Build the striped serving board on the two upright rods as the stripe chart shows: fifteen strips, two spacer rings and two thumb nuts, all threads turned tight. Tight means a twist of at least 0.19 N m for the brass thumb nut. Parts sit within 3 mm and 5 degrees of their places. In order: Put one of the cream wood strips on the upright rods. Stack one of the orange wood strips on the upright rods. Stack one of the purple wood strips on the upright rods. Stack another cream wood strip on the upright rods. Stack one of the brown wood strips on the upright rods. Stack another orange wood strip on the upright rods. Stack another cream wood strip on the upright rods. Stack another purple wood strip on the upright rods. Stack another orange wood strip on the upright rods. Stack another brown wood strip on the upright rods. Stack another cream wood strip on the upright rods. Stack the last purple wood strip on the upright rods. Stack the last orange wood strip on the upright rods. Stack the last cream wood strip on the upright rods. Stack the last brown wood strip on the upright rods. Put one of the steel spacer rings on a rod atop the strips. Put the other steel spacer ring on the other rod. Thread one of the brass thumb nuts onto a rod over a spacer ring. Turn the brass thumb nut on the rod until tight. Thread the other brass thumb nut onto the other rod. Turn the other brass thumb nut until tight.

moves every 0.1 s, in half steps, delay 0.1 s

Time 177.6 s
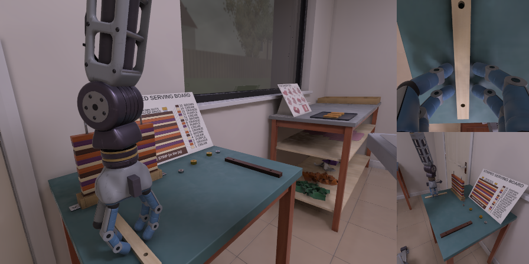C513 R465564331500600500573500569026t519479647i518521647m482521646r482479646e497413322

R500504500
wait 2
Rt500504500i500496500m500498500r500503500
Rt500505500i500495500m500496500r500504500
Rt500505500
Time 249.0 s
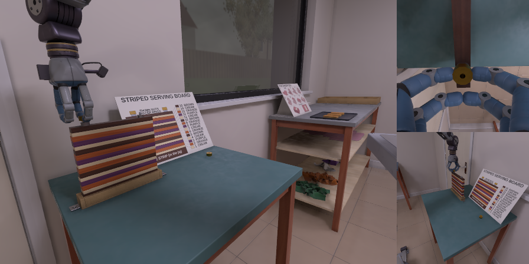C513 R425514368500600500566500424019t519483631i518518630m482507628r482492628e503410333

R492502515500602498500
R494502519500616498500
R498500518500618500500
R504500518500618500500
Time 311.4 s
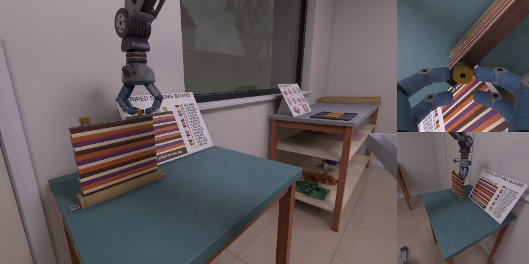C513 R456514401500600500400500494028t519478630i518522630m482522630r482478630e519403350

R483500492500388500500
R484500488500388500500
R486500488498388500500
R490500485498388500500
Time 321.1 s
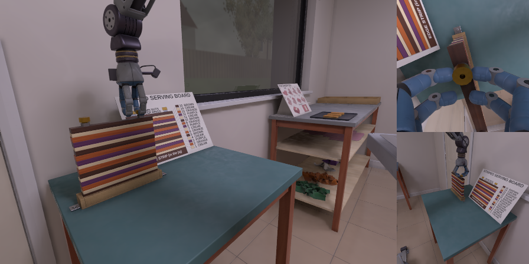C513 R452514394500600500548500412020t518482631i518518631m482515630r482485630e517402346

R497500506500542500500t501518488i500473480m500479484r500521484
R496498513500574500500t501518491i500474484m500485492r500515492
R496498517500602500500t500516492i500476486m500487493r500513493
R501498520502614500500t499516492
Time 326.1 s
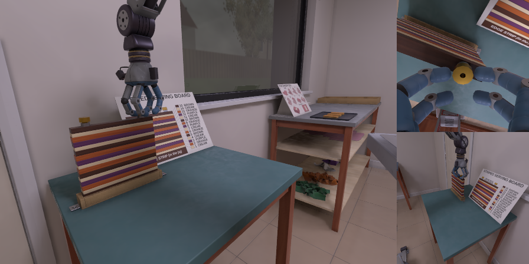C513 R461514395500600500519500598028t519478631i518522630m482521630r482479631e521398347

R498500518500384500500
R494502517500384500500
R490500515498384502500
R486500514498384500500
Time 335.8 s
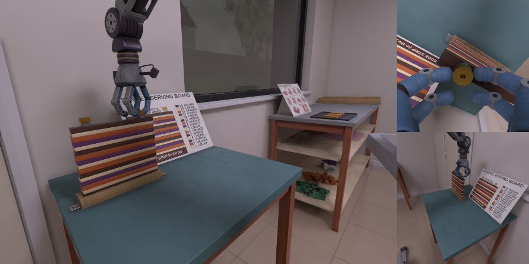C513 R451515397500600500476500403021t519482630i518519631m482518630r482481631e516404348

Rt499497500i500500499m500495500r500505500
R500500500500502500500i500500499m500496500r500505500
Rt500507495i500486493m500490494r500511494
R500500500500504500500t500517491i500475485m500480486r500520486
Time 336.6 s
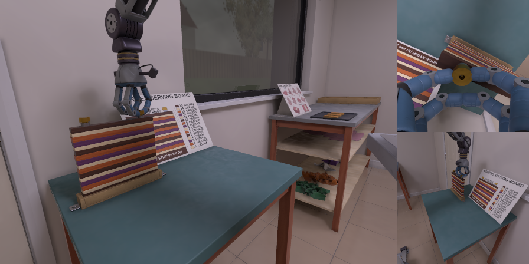C513 R452515398500600500465500406016t517483629i518516630m482505626r482494626e516404348

R508498511500580500500m500479484r500521484
R509498509500582500500
R511500509500582500500
R513500506500580500500
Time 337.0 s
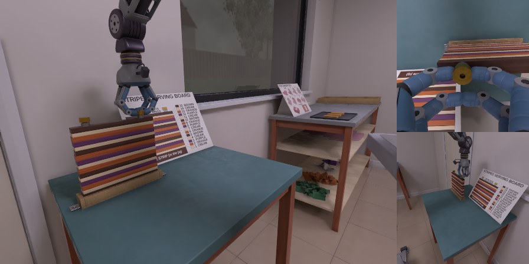C513 R453515400500600500417500445016t519484631i518516630m482505627r482494627e517404350

R513500504500580500500
R514500500500582500500t499519487i500470479m500480485r500520485
R514500500500582500500
R514500498500580500500
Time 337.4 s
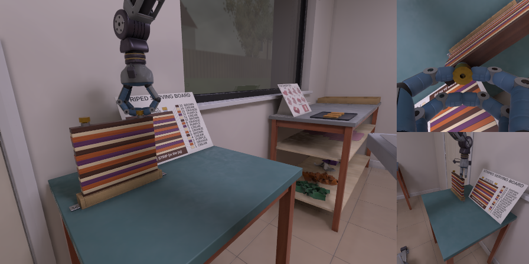C513 R456515401500600500400500494016t519484631i518516630m482505627r482494627e519403350

R512500496500580498500t499518488i500471481m500482486r500519486
R511500494500582498500t500517488i500472482m500483487r500518487
R511500492500582500500t500516489i500473483m500484488r500517488
R511500491500582500500r500516488
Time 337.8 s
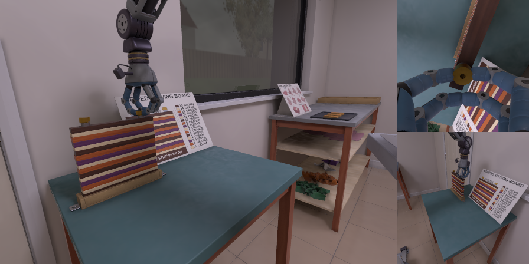C513 R459515400500600500418500557016t519484631i518516631m482505627r482494627e520401349

R509500489500582500500t500518488i500472481m500483487r500518487
R507500489500582500500
R506500487500580500500
R502500488500580498500
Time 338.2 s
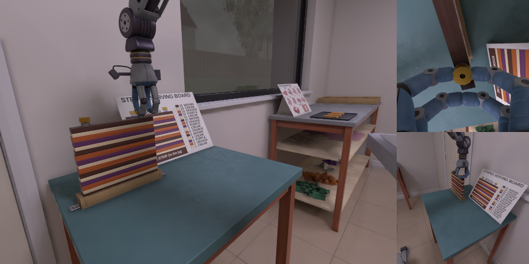C513 R460515398500600500464500593016t519484631i518516631m482505627r482494627e521399348

R500500486500582498500
R498500486500580500500
R498500488500566500500
R497500492500550500500
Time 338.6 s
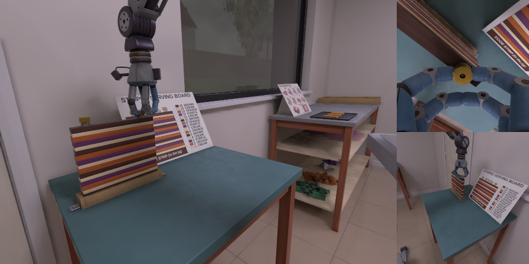C513 R461515395500600500515500599016t520484630i518516631m482505627r482494627e521398347

R497500496502528500500
hold
R500500500500502500500
Ri501471481m500482486r500518486
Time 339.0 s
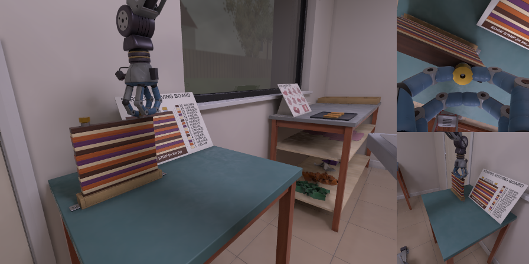C513 R460515394500600500537500593016t520484630i518516631m482505627r482494627e521398346

R500500498500504500500i501471481
R497500496500516500500i501471481
R495500495500528500500i502471481
R496500497500522500500i502471481
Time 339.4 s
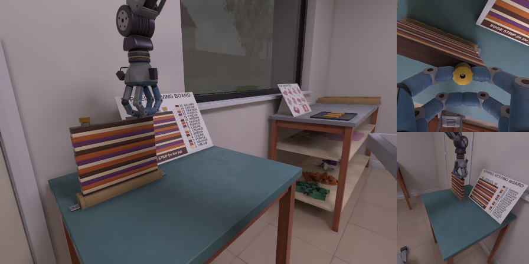C513 R460515394500600500544500590016t520484630i518516631m482504627r482494627e521398346

R498500498500510500500i502471480r500519486
Rt499518488i502471480
Ri502471480
Ri502471480
Ri502471480
Rt500514492i502477487m500486491r500514491
Rt500505497i501491496m500495497r500505497
Rt500499500i500499500m500499500r500501500
Ri500499500m500501500r500499500
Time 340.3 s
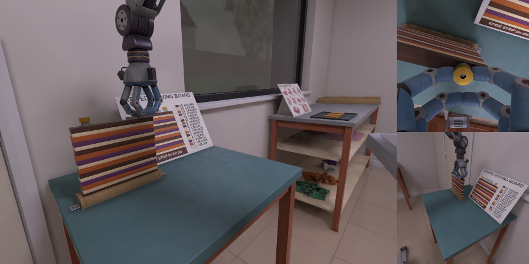C513 R460515394500600500550500587017t519484631i518517631m482505627r482494627e521398346

Rt500499500i500499500
Ri500499499m500501499r500499499
Rt500498499i500502499m500502499r500498499
Rt500494500i500505499m500509501r500491501
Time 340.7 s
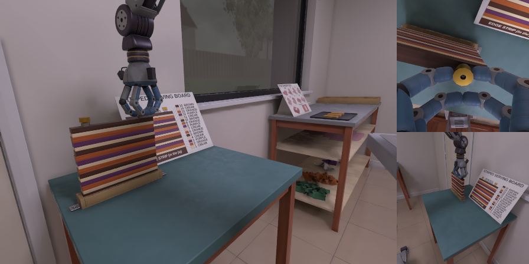C513 R460515394500600500550500586021t519482631i518519631m482507627r482492628e521398346

Rt500490500i500509499m500515502r500486502
Rt500494500m500514502r500488502
Rt500499500i500503500m500509502r500492502
Rt500503500i500499500m500505501
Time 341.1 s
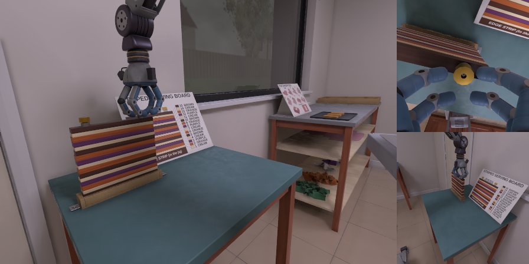C513 R460515394500600500551500586037t519473631i518526630m482519629r482480629e521398346

Ri500497500m500502501
hold
Rr500499500
hold
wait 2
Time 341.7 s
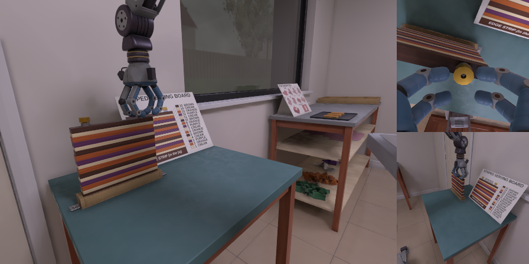C513 R460515394500600500551500586032t519476631i518524630m482524630r482476631e521398346

R500496500
R500478500
R502456498
R511432491
R524418481
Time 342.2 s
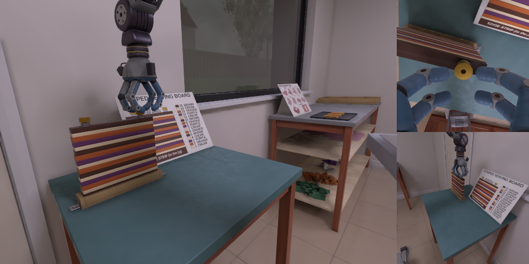C513 R460508393500600500551500586032t519476631i518524630m482524630r482476631e524394344

R540420469
R550434463
R544452466
R531468476
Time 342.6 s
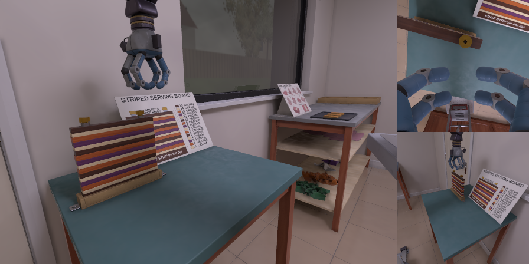C513 R467494388500600500551500586032t519476631i518524630m482524630r482476631e532384337

R515484488
hold
hold
hold
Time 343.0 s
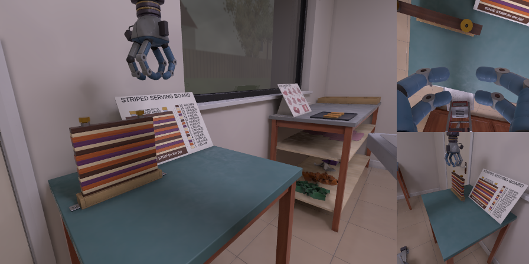C513 R472490384500600500551500586032t519476631i518524630m482524630r482476631e537381334

hold
hold
hold
hold
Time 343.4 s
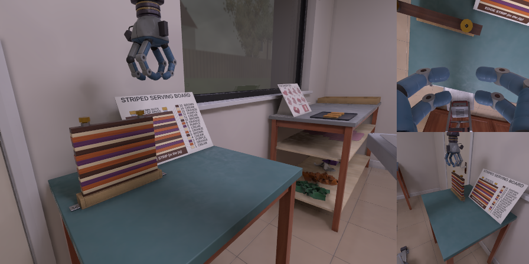C513 R472490384500600500551500586032t519476631i518524630m482524630r482476631e536381334

hold
hold
hold
hold
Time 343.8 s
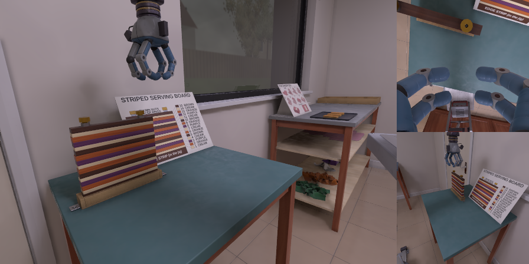C513 R472490384500600500551500586032t519476631i518524630m482524630r482476631e536381334

done
